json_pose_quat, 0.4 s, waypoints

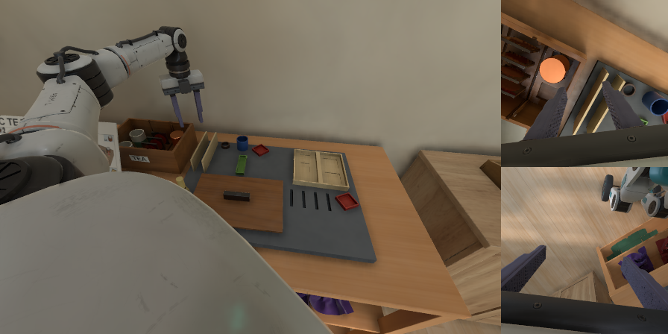R 250 -351 302, 0 0 -100, 0 100 0, 128. L 387 698 142, 0 1 -100, 97 -26 0, 60. Base. Head 49 44. Camera 124 62 534, 47 54 -69, 75 -66 0
{"right": {"position": [0.250, -0.351, 0.302], "rotation": [0.000, 0.001, 1.000, 0.000], "gripper": 0.128}, "left": {"position": [0.387, 0.698, 0.142], "rotation": [0.003, -0.794, -0.608, -0.003], "gripper": 0.060}, "base": [0.000, 0.000, 0.000], "head": [0.855, 0.766]}

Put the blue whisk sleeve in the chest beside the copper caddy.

{"right": {"position": [0.249, -0.351, 0.302]}, "left": {"position": [0.460, 0.628, 0.141], "rotation": [0.000, -0.763, -0.646, -0.003]}}
